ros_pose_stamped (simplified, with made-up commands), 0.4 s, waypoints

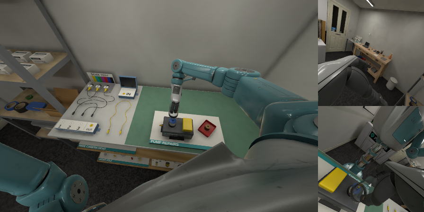R 425 -302 1046, 1 0 -100, -76 66 0, 48, tips 15 14 124, 22 77 125, 4 78 125. L 409 409 1357, 79 38 -48, 43 -90 0, 96, tips 15 12 123, 21 -106 124, 4 -106 125. Base. Head -26 51. Camera 87 -33 1573, 57 -28 -78, -44 -90 0
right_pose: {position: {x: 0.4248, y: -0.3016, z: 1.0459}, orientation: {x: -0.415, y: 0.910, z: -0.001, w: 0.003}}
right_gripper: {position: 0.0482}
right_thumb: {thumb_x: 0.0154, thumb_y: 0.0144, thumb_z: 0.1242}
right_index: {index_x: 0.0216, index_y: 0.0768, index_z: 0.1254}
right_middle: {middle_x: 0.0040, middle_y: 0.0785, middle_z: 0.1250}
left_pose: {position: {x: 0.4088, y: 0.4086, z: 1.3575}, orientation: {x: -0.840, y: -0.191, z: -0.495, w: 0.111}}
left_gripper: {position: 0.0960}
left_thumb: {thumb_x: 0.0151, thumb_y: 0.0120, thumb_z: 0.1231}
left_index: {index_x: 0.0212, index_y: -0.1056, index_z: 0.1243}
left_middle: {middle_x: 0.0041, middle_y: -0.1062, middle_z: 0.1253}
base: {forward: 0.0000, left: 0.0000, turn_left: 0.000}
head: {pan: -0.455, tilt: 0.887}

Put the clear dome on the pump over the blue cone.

right_pose: {position: {x: 0.4044, y: -0.2892, z: 1.0478}, orientation: {x: -0.625, y: 0.781, z: 0.001, w: 0.001}}
right_gripper: {position: 0.0333}
right_thumb: {thumb_x: 0.0165, thumb_y: 0.0363, thumb_z: 0.1202}
right_index: {index_x: 0.0204, index_y: 0.0625, index_z: 0.1223}
right_middle: {middle_x: 0.0043, middle_y: 0.0700, middle_z: 0.1230}
left_pose: {position: {x: 0.4085, y: 0.4082, z: 1.3573}, orientation: {x: -0.840, y: -0.191, z: -0.495, w: 0.111}}
